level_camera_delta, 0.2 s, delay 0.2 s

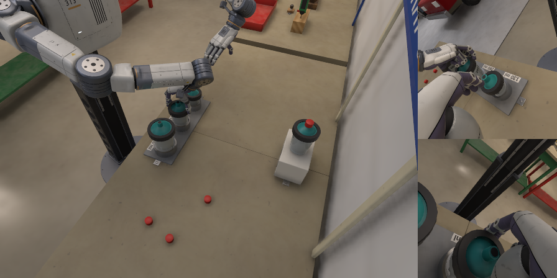R -123 716 739, 0 100 0, -85 0 52, 78, tips 15 0 125, 24 94 128, 6 93 125, -9 40 61, -21 40 55. L 37 637 948, 0 100 0, 80 0 60, 96, tips 15 20 118, 21 -114 120, 4 -115 121, -12 -115 117, -28 -112 97. Base. Camera 1731, 0 78 63, 100 1 0

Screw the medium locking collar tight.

R501510500500594500485t503545494i499484502m500477496r499501496l500501497 L500500499500500500499t500500500i500500500m500500500r500500500l500500501 B500500500
